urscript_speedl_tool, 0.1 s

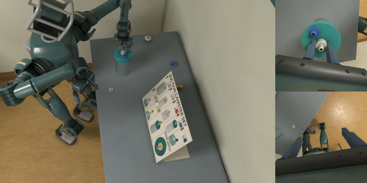R -207 1154 723, 0 100 0, -50 0 -87, 110. L -38 1312 1123, 0 100 0, -95 -1 32, 28. Base. Camera 1502, 3 84 54, 100 -4 0

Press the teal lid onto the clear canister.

speedl(in_tool([0.000, 0.000, 0.000, 0.00, 0.00, 0.00]), a=5) # right
rq_move(0) # right
speedl(in_tool([0.004, -0.003, 0.041, 0.00, 0.00, 0.00]), a=5) # left
rq_move(255) # left
set_base([0.000, 0.000, 0.00])
